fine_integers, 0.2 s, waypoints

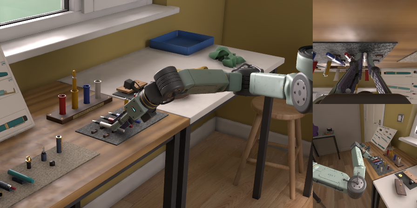R 776 98 29, 70 -4 -71, 6 100 0, 12. Base. Camera -15 1311 680, 45 -81 -37, -87 -49 4
77638,9827,2877,744,23663,-297,1247,0,0,0

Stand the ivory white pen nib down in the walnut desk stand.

77638,9827,3977,350,23650,-376,0,17,-1,0
